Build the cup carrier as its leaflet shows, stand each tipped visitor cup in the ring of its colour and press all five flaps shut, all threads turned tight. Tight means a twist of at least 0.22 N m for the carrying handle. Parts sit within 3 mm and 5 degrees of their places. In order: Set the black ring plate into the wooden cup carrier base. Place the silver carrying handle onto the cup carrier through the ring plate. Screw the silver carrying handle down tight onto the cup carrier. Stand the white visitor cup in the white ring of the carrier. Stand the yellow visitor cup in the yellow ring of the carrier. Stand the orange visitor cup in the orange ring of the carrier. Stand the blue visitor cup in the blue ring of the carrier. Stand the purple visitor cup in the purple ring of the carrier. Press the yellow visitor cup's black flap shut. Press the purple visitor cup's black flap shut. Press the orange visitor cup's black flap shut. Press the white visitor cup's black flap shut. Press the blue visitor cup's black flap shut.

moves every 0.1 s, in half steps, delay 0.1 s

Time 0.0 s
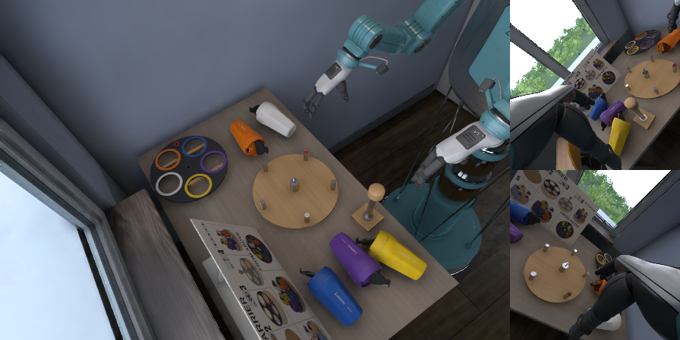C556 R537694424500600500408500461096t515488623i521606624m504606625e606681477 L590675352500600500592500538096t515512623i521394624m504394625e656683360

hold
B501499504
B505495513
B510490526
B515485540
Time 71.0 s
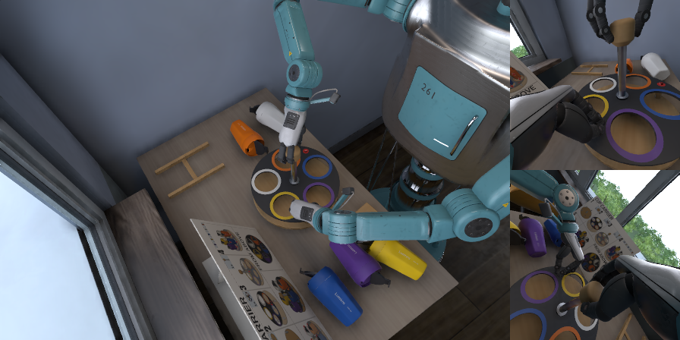C556 R510702390501600500438500421034t515522624i522571626m504571625e513628477 L518736364513587548596501473000t514462623i521452625m505453623e605694333

R499502499500584500500t504532490i498477493m501490497
R499502499500584500500t504533488i498476492
R499500499501582501500e493502417
R497500500503582500500
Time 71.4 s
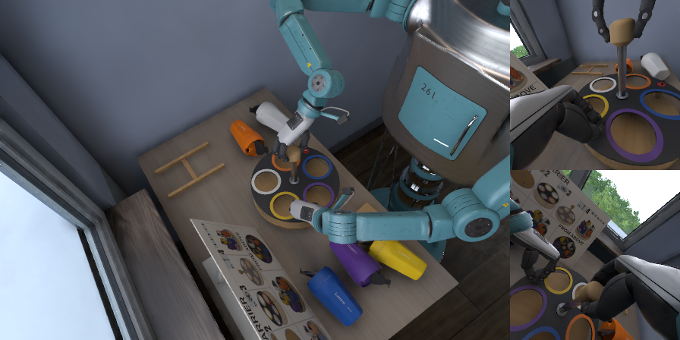C556 R510702390500600499404500471033t514523624i522570625m505571625e511630463 L518736364513587548596501473000t514462623i521452625m505453623e605693334

R497500500501574499500e500500432
R497500500500562500500e503498443
R499500501501554501500t508533488m500489496 Li501498500
R499500501501552501500e505502459
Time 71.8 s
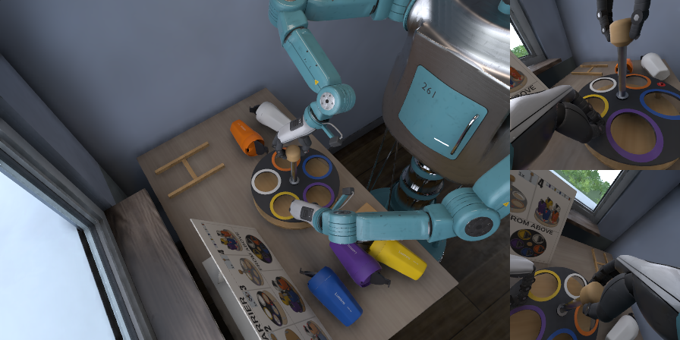C556 R510702389500600500402500518033t511522624i522570625m505571625e511631450 L518736364513587548596501473000t514462623i521452625m505453623e605693334

R499500501501552499500
R499500501501552499500t510534488 Lt501496499
R500500503500552500500e507506465
R500500503500554500500t512534488e510492462
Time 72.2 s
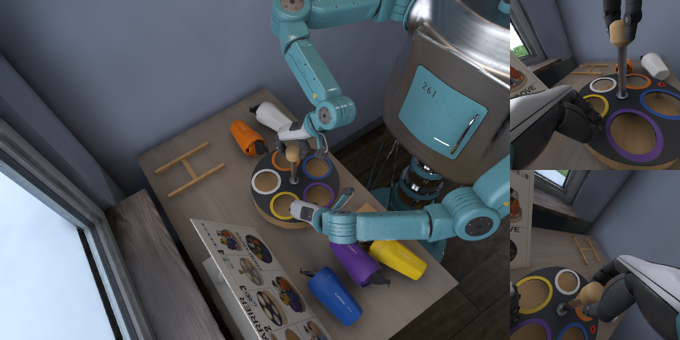C556 R509702389500600500415500553033t510523624i523569625m505571625e513632442 L517736364513587548596501473000t514462624i522453625m505453623e605693334

R500500503500554500500e512482463
R500500503501552499500t515534488e514472463
R500500503501536499500
R500500500500518500500t519534488 Li500497500
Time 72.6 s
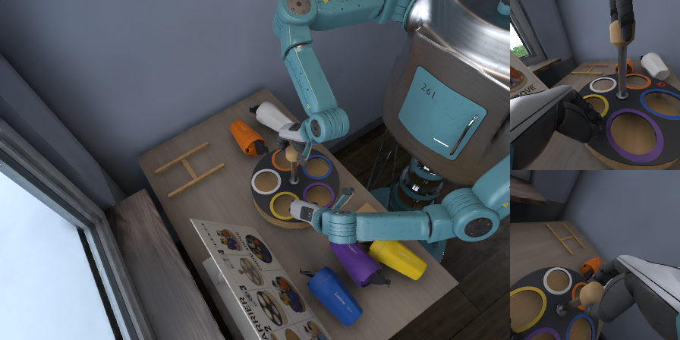C556 R509702390500600500437500577032t506523623i524569625m505571625e515628435 L518736364513587548596501473000t514462624i522453625m505453623e605693334

hold
Rt521534487
Rt517530491i497480494m500490497
Rt508513498i498492498m500496499
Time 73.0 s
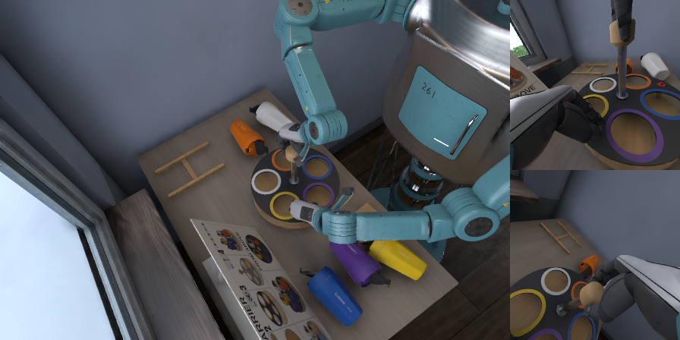C556 R509702390500600500438500578032t507523623i524569625m505571625e515628435 L518736364513587548596501473000t514462624i521452625m505453623e605693334

Rt499500500i499500500m500501500
Rt499499500i500501500m500501500
Rt500499500i500502500m500502500
Rt501498500i500502500m500502500
R500500500t501496500i500504500m500504500
Rt505490500i499510500m500510500
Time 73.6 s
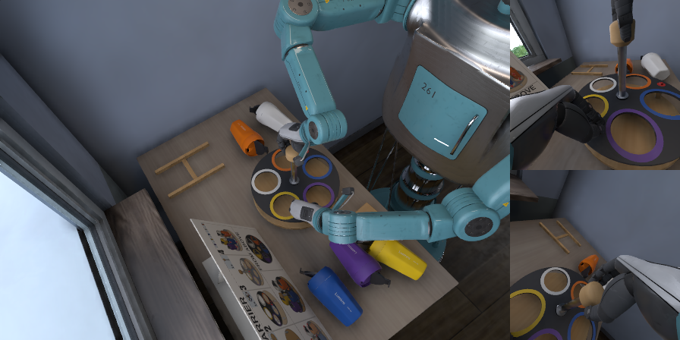C556 R509702390500600500439500579038t507520624i524572626m505574625e515628435 L518736364513587548596501473000t514462624i521452625m505453623e605693334

Rt506489500i498511499m500512500
Rt506492501i498508500m500508500
Rt504497501i498504500m500502500
hold
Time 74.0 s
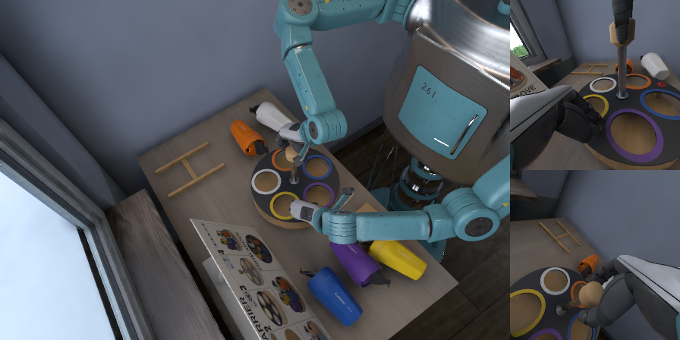C556 R510702390500600500439500579061t513509624i522584625m505585625e515628435 L518736364513587548596501473000t514462624i521452625m505453623e605693334

Rt501499500i499501500m499500500 Li501497500
R499482499t501494500i500507500m500506500e503480503 L504488499t500506502i502487503m499488504e500502500
R499456501t501488500i500512500m500512500e508452503 L504462499i501488503m499484505e503498489
R497430514500506497500t501484500i500516500m500516500e511432514 L506428497496494499500t500506500i500489501m500491501
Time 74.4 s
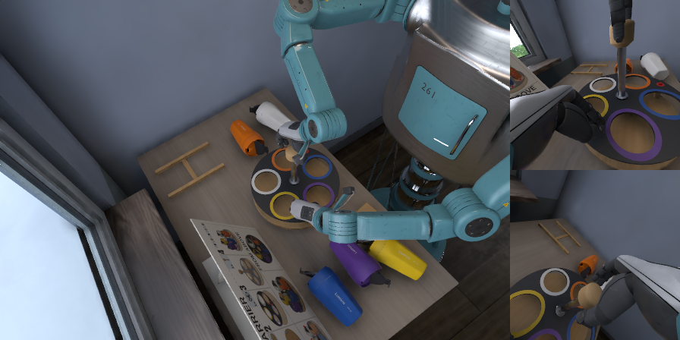C556 R509698390500600500439500579073t515503625i521591626m504591625e516624436 L518733364513587548596500473006t514465625i522446627m504443627e606693333

R494416531500512497500t500484498i500515498m500516500e513424530 L511406494492486497500t500508499i500486500m500491498
R485432559500522494500e502444557 L520402492486478494500t501512499i500484499m500489498e513488462
R478460586500532492500t500496499i500503499 L528412486482474493500t501516500i500482499m500486499e513478451
R472484606501538490500 L541432479477470491500t501517500i499482499m500483500e517478449
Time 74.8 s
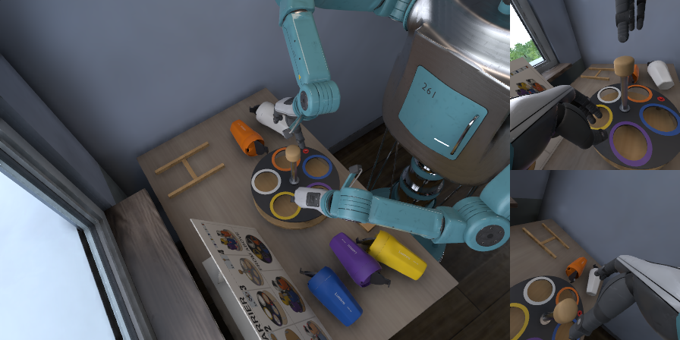C556 R507684402504600499452503588096t515488623i521603625m504606625e517612447 L522714362509591541599495488033t515478624i522429626m504430625e609691325

R472496609501538490500 L551450475477470491500t500518500i499482499m500482500e522484453
R474500610501538490500 L564468468479470490500t500518500i500483499m500481500
R474500610500538492500 L571484461479470490500t500517500i500484500m500482500e536494459
R474500610500538492500 L577494458479470490500t500513500i500489500m500487500e541494459
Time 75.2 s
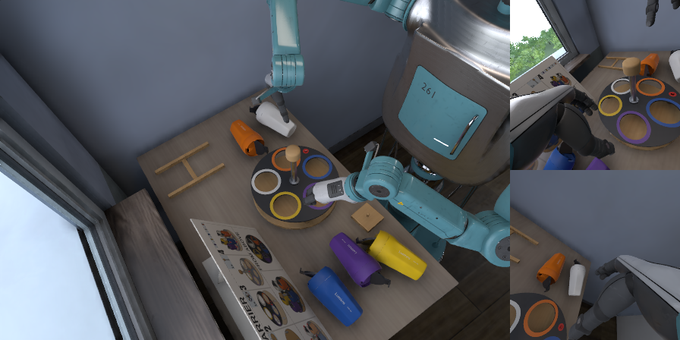C556 R501684425510599497479505598096t515488623i521606624m504606625e515614469 L535706355507596527599489512078t515500624i522406625m504407625e615688315

R474502610501536490500 L581498457477470491500i500494500
R474506607501536490500 L582502455477470491500
R477512602500538492500 L581502454479470490500
R480528588500538492500 L579504455477470489500
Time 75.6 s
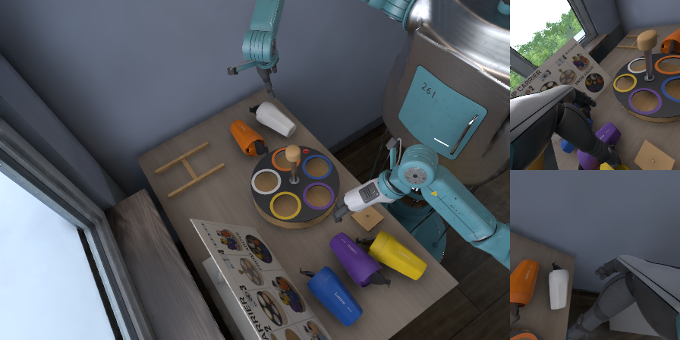C556 R496685448516598493507506600096t515488623i521606624m504606625e518619487 L552706345507599513593488536092t515507624i522400625m504400625e624688309

R483548571501538490500 L578506457477468489500e528482469
R487570552503536492500 L571516461477468489500e523468461
R490586535501536493500 L562526464477470489500e519466465
R494600525500538492500 L551544472477470489500e507472476
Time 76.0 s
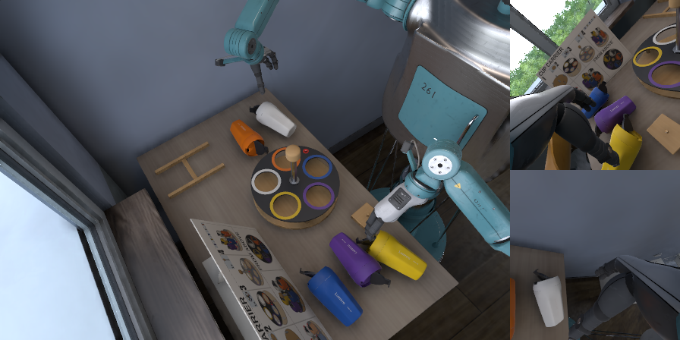C556 R493699460520597488534504594096t515488623i521606624m504606625e519627492 L568709336513599499581490558092t515507624i522400625m504400625e630683302

R494608520500538492500 L538560479477470491500e489460477
R496608516500536492500 L526574486477470491500e469456483
R497604514499534493500 L518580487479470490500e453464495
R497586511500528494500 L513570493483476491500e455478505
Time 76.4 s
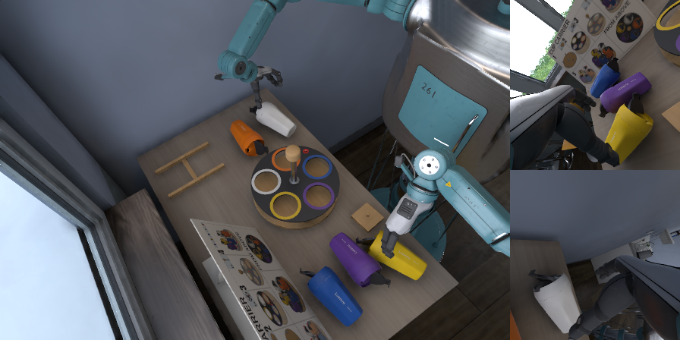C556 R492721463523596482559501581096t515488623i521606624m504606625e515637487 L574723332521597486566497575092t515507624i522400625m504400625e625676299

R499562510500522497500 L510552496487482496500e466488508
R499534504500512500500e500526494 L506528497493490499500e482494507
hold
R500500500500500500500
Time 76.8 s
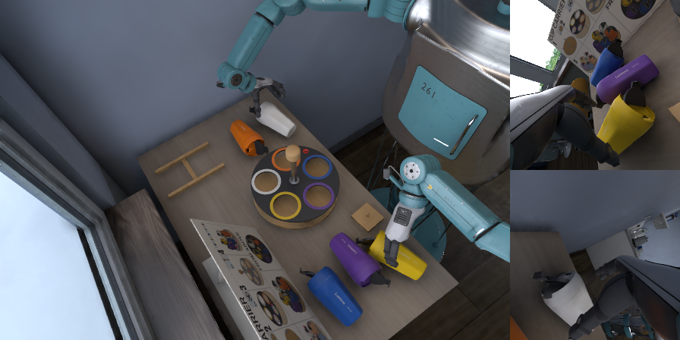C556 R492730464522595480567500575096t515488623i521606624m504606625e515644484 L576730331524595482559501581092t515507624i522400625m504400625e620674300

hold
R500502500
R500518500
R501538499
R501550499
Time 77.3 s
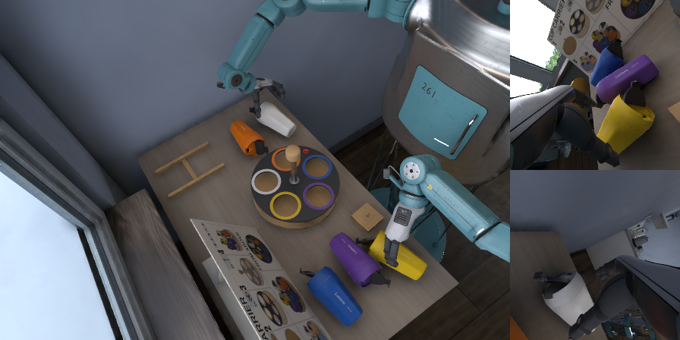C556 R492733464523595480567500575096t515488623i521606624m504606625e514646483 L576730331524595482559500581092t515507624i522400625m504400625e620674300

R500554500e500540483
R501550501
R501540501
R500524500
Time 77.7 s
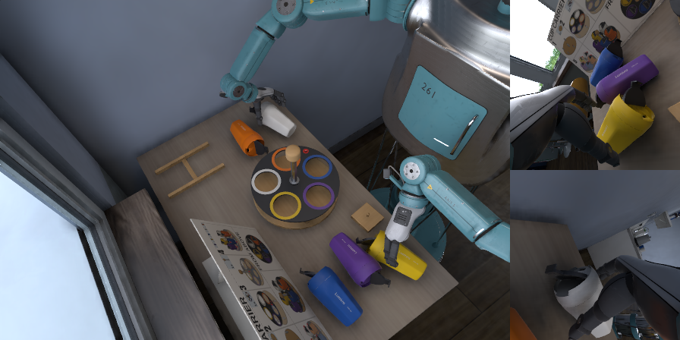C556 R492743464523595480567500575096t515488623i521606624m504606625e514653479 L576730331524595482559500581092t515507624i522400625m504400625e620674300

hold
hold
Rt500502501i500498501m500498500
Rt500507501i500493501m500493500
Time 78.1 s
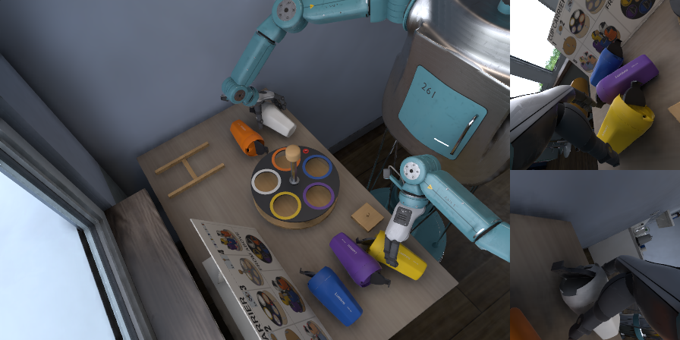C556 R492745464523595480567500575096t515488623i521606624m504606625e514654479 L576730331524595482559500581092t515507624i522400625m504400625e620674300

Rt500511501i500489501m500488500
Rt500513500i500487500m500488500
Rt500512500i500488500m500488500
Rt500505501i500497501m500498500
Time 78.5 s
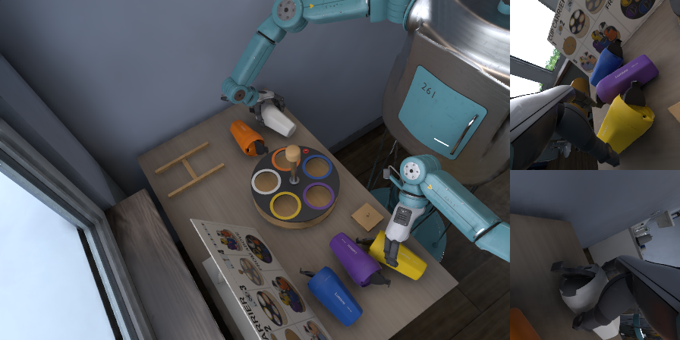C556 R492745464523595480567500575077t515500624i521592625m504593625e514654479 L576730331524595482559500581092t515507624i522400625m504400625e620674300

Rt500518501i500491501m500497500
Rt501532499i499482501m500493500
R500500500t502537496i499478499m500489499
R500488500t502537496i499476499m500487499
R500472500
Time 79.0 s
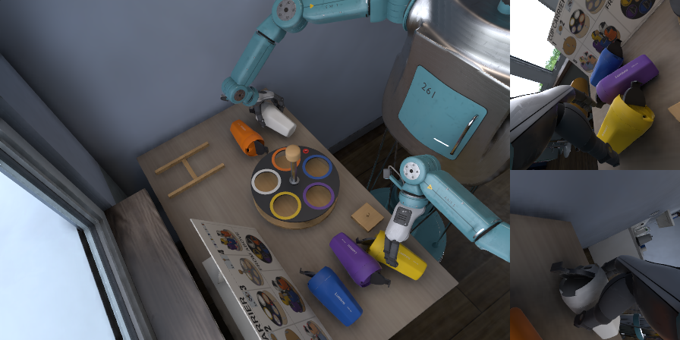C556 R492745464523595480567500575074t515503625i521591626m504592625e514654479 L576730331524595482559500581092t515507624i522400625m504400625e620674300

R500458500t502537495
R500452500
R500456500
R500464500
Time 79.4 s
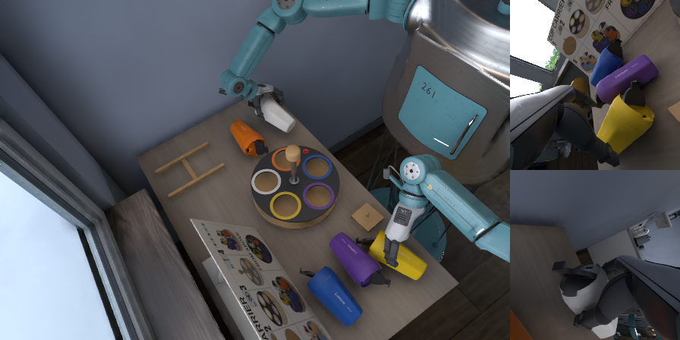C556 R492736464522595480567500575074t515503625i521591626m504592625e515648484 L576730331524595482559500581092t515507624i522400625m504400625e620674300

R500478500
R499490499
hold
hold
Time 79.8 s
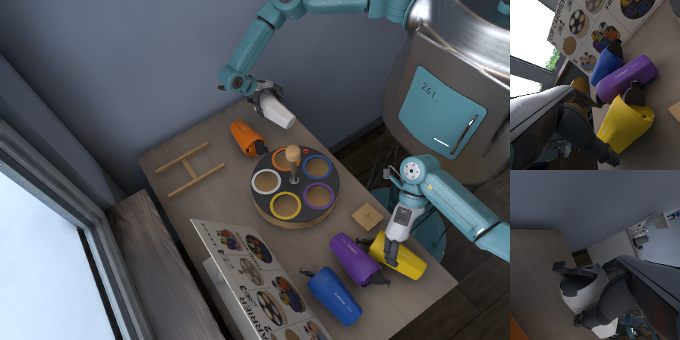C556 R492733464522595480567500575074t515503625i521591626m504592625e515647485 L576730331524595482559500581092t515507624i522400625m504400625e620674300

R500488497500492500500
R500476494500482503500
R500464492500474503500
R501456490501468504500
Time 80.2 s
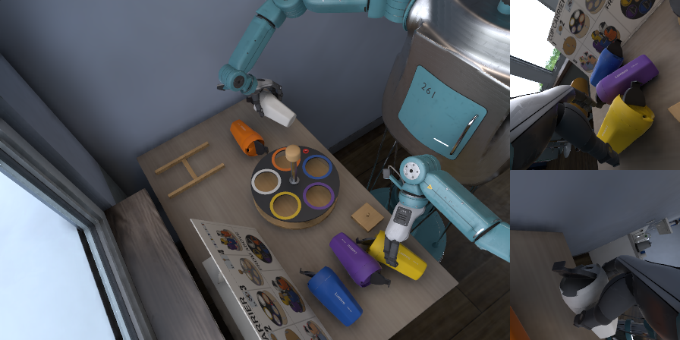C556 R492729463523596483558501582074t515503625i521591626m504592625e515644486 L576730331524595482559500581092t515507624i522400625m504400625e620674300

R499452487501464504500
R499452487501462504500e501466504
R500452489501462504500
R500450489501462504500
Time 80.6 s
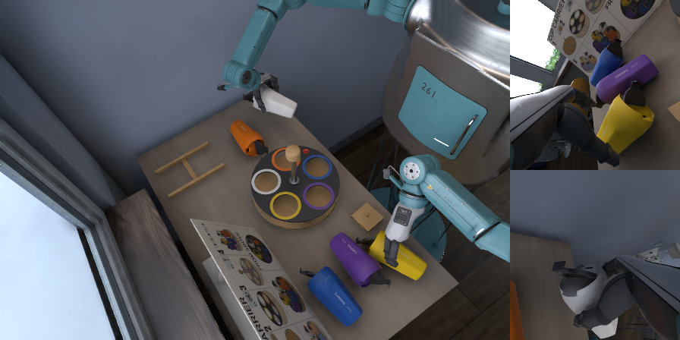C556 R492719461523597490533501594074t515503625i521591626m504592625e515637487 L576730331524595482559500581092t515507624i522400625m504400625e620674300

R500452489501462504500
R499452487501462504500
R499456484500462506500
R500460480499462507500
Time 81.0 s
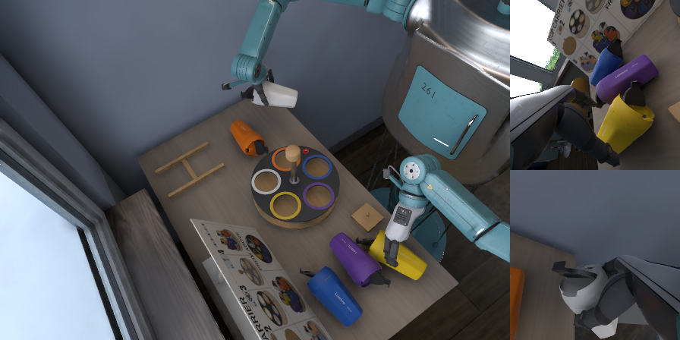C556 R492709459521598497505502600074t515503625i521591626m504592625e516633489 L576730331524595482559500581092t515507624i522400625m504400625e620674300

R500464477499462507500
R499468476499464507500
R499472473497464508500e503482500
R500476469496464510500e503482500
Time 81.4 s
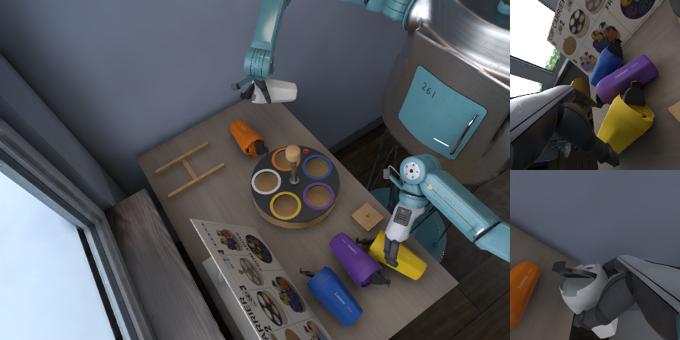C556 R491702454515599501477502597074t515503625i521591626m504592625e517629490 L576730331524595482559500581092t515507624i522400625m504400625e620674300

R500480466494464508500e501488499 L500500500
R500484466493464510500e501492499
R499490462491464511500e501492499
R499494459491464511500
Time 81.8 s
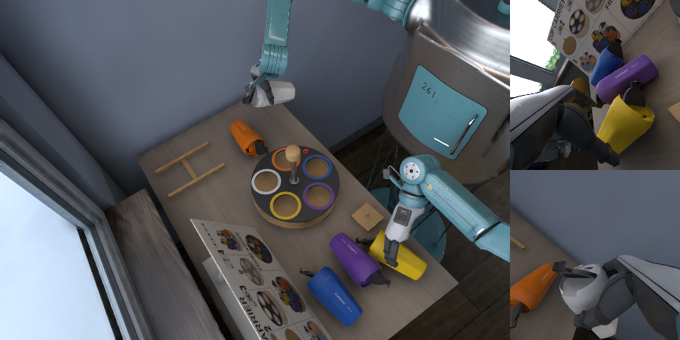C556 R491699446507600499452504587074t515503625i521591626m504592625e518627490 L576730331524595482559500581092t515507624i522400625m504400625e620674300

R499496459491466511500 L500500500
R499496456490466513500
R499498456489466514500
R499500456487466513500
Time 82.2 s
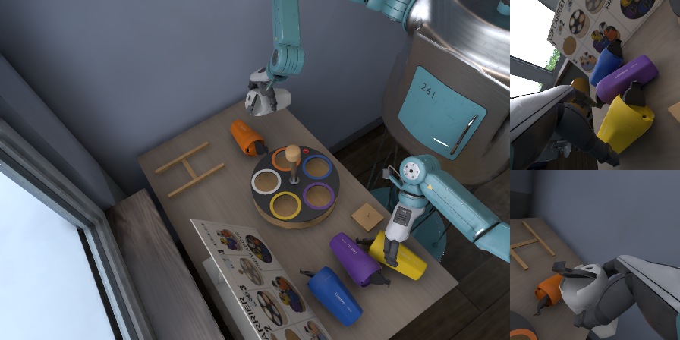C556 R490698437498600493431504572074t515503625i521591626m504592625e518627490 L576730331524595482559500581092t515507624i522400625m504400625e620674300

R497500458484466510500
R497500460484466510500e506516517
R497498460483468508500e507520524
R497498460480468508500e510516524
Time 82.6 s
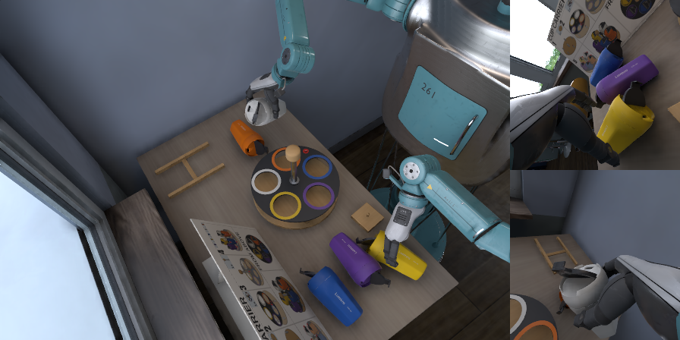C556 R489699427494598481415505552074t515503625i521591626m504592625e518629493 L576730331524595482559500581092t515507624i522400625m504400625e620674300

R496500462480468508500e510514521
R496500462479470507500e511512526
R497500463477470506500e513510524
R496500465476470504500
